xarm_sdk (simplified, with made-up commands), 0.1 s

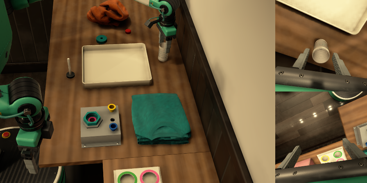R 464 -455 266, 0 0 -100, 0 100 0, 110. L 771 284 76, 0 0 -100, -42 91 0, 60. Base. Camera 758 -985 1077, -5 69 -72, 99 11 3
right.set_servo_cartesian([464.0, -455.2, 266.3, 179.9, -0.1, 180.0])
right.set_gripper_position(850)
left.set_servo_cartesian([771.4, 283.7, 75.7, 180.0, -0.1, -155.0])
left.set_gripper_position(467)
base.move(0.0, 0.0, 0.0)

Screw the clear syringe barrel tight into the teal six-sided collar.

right.set_servo_cartesian([464.0, -455.2, 266.2, 180.0, 0.0, 180.0])
left.set_servo_cartesian([771.3, 283.5, 61.5, 180.0, -0.1, -155.0])
